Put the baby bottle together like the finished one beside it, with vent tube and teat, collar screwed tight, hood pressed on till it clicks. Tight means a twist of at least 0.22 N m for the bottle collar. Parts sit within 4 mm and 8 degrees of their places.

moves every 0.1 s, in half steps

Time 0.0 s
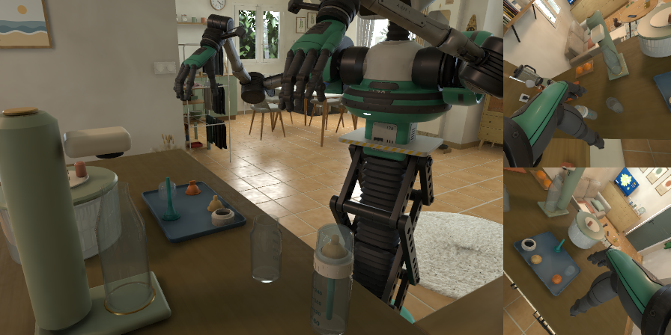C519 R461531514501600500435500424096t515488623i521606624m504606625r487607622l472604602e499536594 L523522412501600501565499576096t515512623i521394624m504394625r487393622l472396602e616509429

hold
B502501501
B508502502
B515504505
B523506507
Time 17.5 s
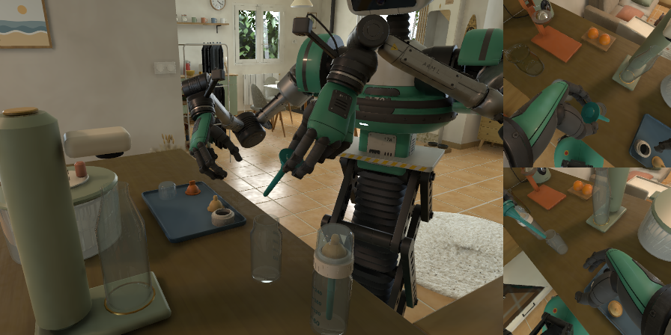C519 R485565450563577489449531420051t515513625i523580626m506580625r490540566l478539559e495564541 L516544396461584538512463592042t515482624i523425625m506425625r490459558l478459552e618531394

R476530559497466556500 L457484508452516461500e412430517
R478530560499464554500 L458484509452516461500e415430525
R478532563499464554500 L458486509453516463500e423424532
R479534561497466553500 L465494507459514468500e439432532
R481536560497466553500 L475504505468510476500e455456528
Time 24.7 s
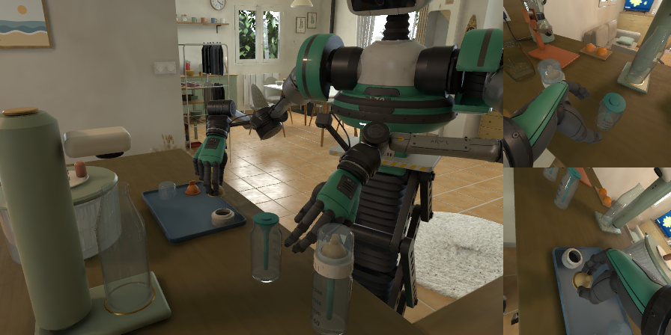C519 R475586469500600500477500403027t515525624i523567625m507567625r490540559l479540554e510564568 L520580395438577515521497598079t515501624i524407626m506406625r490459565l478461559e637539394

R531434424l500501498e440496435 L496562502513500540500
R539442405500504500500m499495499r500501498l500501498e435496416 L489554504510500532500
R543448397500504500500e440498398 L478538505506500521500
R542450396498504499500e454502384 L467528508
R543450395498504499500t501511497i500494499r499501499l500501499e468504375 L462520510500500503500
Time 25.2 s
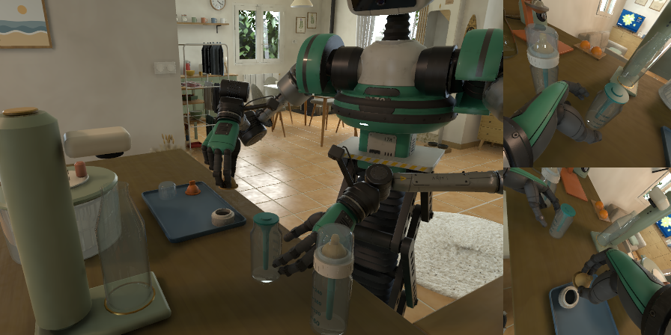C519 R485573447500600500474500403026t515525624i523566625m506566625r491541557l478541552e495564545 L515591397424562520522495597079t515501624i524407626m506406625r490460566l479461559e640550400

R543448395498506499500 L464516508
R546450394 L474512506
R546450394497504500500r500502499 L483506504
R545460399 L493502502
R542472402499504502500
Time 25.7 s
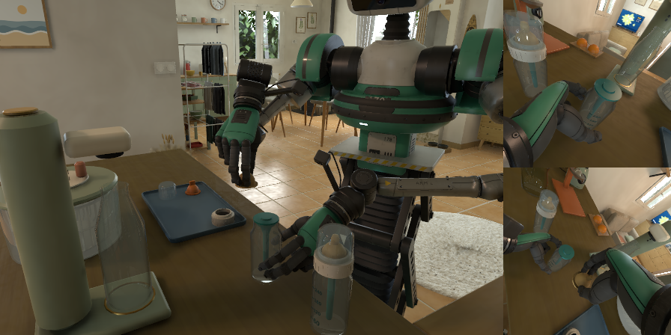C519 R498560417500600500471500404025t515526624i524566625m506566625r490543556l478542551e493561511 L509594398424562520522496597079t515501624i524407626m506406625r490460566l479461559e634553401

R540488408
R536502415498502499500
R529516433498502499500
R520522452497504500500
R511522472
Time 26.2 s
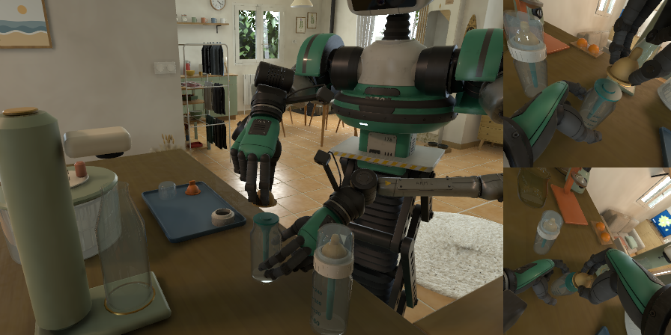C519 R506562398500600500468500405025t515526624i524566625m506566625r490543556l478542551e499558493 L509593398424562520522496597079t515501624i524407626m506406625r490460566l479461559e634553401

R503518490
hold
hold
L500500500
R500500500
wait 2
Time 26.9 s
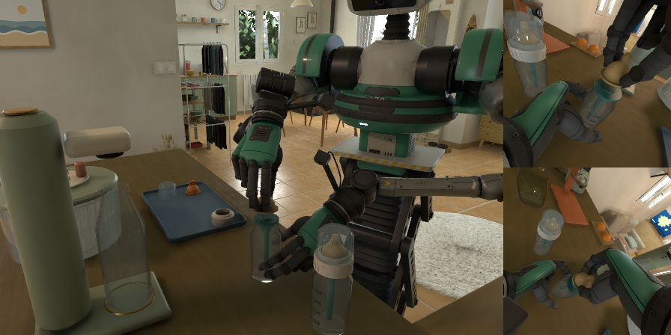C519 R506564398500600500468500405025t515526624i524566625m506566625r490543556l478542551e500559494 L509594398424562520522496597079t515501624i524407626m506406625r490460566l479461559e634553401

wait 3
R502502501
R502506501
R502510501
R502512501
R502514501
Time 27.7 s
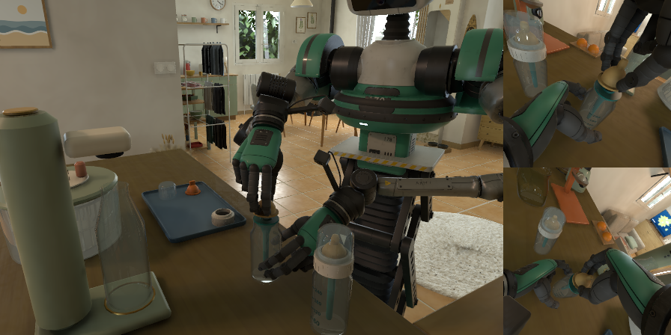C519 R506566398500600500468500405025t515526624i524566625m506566625r490543556l478542551e500559494 L509594398424562520522496597079t515501624i524407626m506406625r490460566l479461559e634553401

R502514501
R502512501
R502508501
R502504501
R500504500
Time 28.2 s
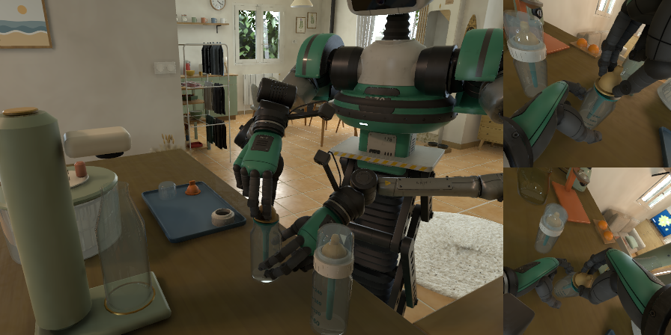C519 R506568398500600499468499405025t515527624i524566625m506566625r490543556l478542551e500561495 L509593398424562520522496597079t515501624i524407626m506406625r490460566l479461559e634553401

hold
hold
Rt500507499i499495499
Rt500502500i500498500m500499500
Rt500499500i500501500m500501500
Rt500499500m500502500
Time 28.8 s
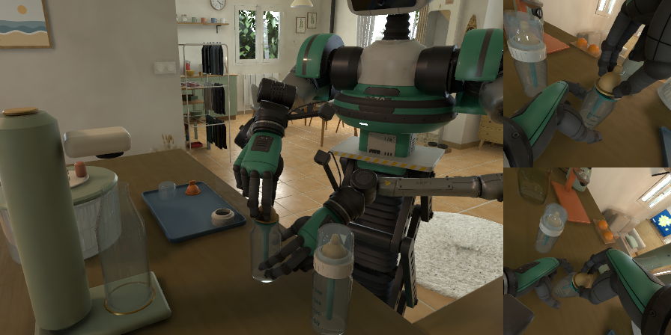C519 R506569398500600500468500405027t515525624i524567626m506567625r490543556l478542551e501561495 L509594398424562520522496597079t515501624i524407626m506406625r490460566l479461559e634553401

Rt500498500i500502500m500502500
R500498500t500498500i500502500m500502500
R500486500t500495500i500507500m500506500r500499501l500499501
R500470503t501489500i500511500m500511500r500499502
R497450510500502500500t501485500i500515500m500515500r500498506l501498505
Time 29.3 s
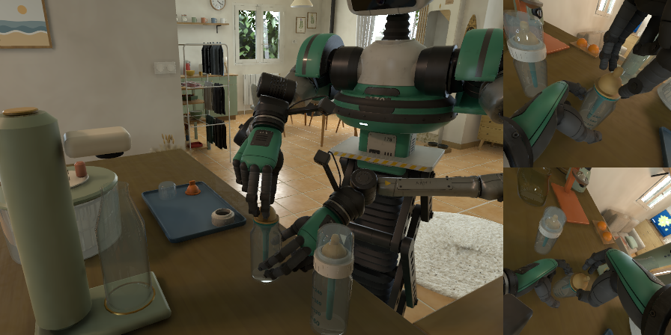C519 R506565398500600500467500405046t515516624i524577626m506577625r490542557l478541552e500560495 L509594398424562520522496597079t515501624i524407626m506406625r490460566l479461559e634553401

R489440522500508500500t500485500i500515500m500515500r500499504l501499504
R476452550500518500500r500499506l501499506
R461474580500526500500r500499505
R453496602500534500500r500499503l500499503
R448508610501540498500r500500502
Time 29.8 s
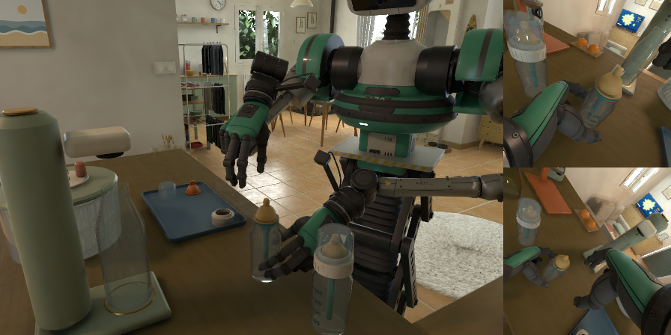C519 R497557416500600499448499415071t515504624i524590626m506590625r490540565l479539559e496560502 L509594398424562520522496597079t515501624i524407626m506406625r490460566l479461559e634553401

R448520610503544500500r500500501l500500501
R450530607503548500500
R455544601503552500500
R460558592502554501500
R468572581502556501500
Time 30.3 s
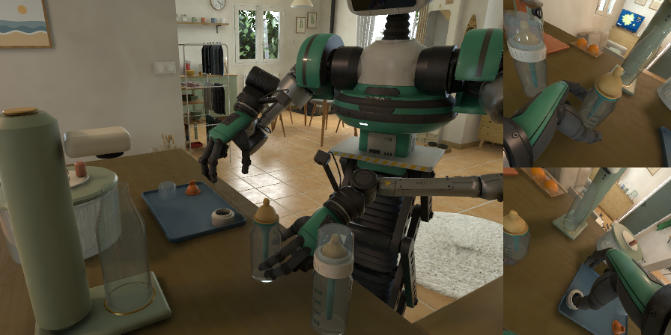C519 R486566440500600499418499442071t515504624i524590626m506590625r490540566l478539560e495566525 L509594398424562520522496597079t515501624i524407626m506406625r490460566l479461559e634553401

R474582567503554500500
R480586551503546500500
R486582538502536501500
R491562526502524501500e514508533
R493540518502514501500
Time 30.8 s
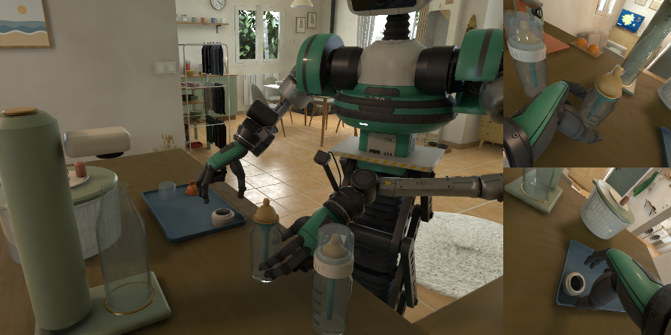C519 R481587453500600500403500477071t515504624i524590626m506590625r490540566l478539560e502571538 L509594398424562520522496597079t515501624i524407626m506406625r490460566l479461559e634553401

R495518509
hold
hold
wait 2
R501508498
R501518498
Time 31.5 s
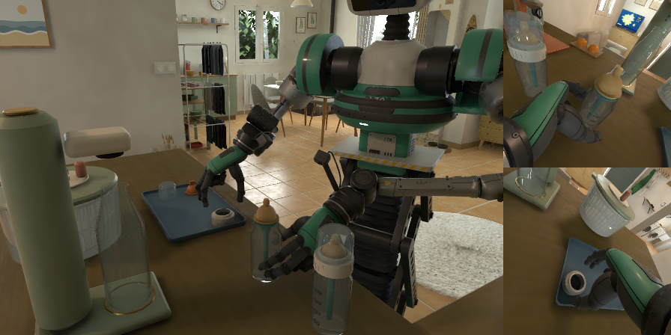C519 R481590454500600500402500479071t515504624i524590626m506590625r490540566l478539560e502571540 L509594398424562520522496597079t515501624i524407626m506406625r490460566l479461559e634553401

R501530498
R501538498
R501540498
R500534500
R502524501
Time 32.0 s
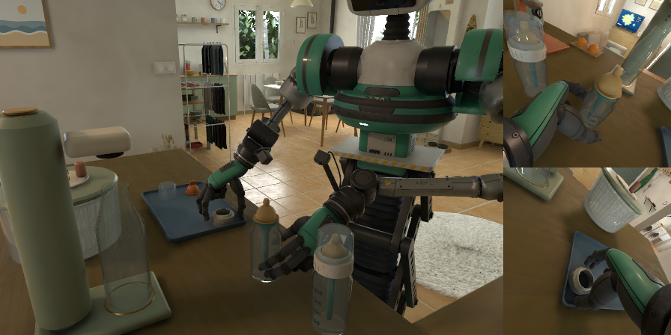C519 R481599454500600500402500479071t515504624i524590626m506590625r490540566l478539560e504573542 L509594398424562520522496597079t515501624i524407626m506406625r490460566l479461559e634553401

R502514501
R500508500
hold
Rt501500501
hold
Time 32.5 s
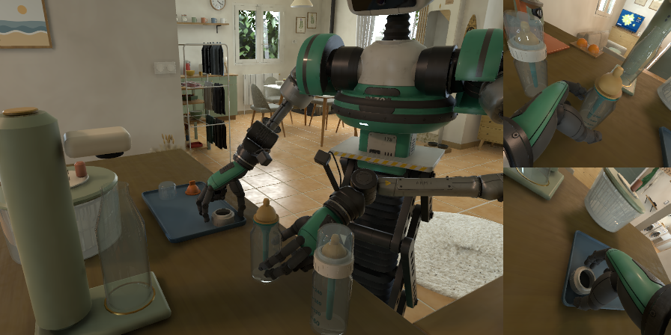C519 R481599453501600500402501479071t514503624i524590626m506590625r490540566l478539560e505573542 L509593398424562520522496597079t515501624i524407626m506406625r490460566l479461559e634553401

Rt501505501i500499500m500497500
R502504501t501504500i500497500m500496500
R502500501
Rt501500500i500502500m501500500
R497500500t501504500i500499500m500497500l500500499
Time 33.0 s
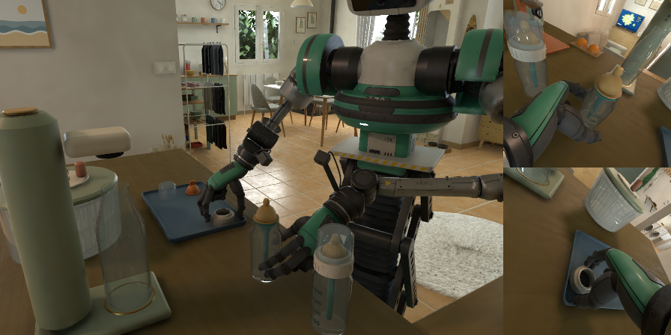C519 R481599454500600500402500479067t515505625i524589626m506586625r490540566l478539560e505573542 L509594398424562520522496597079t515501624i524407626m506406625r490460566l479461559e634553401

R497500500t501509500i499496500m500495499r500500497l501500497
R500502500t500501500i500500499m500500499r500500501l501500500
R500504500t499500500i500501500m500502500r500500501
R502504501t500497500i500500499l500500502
Ri500498500
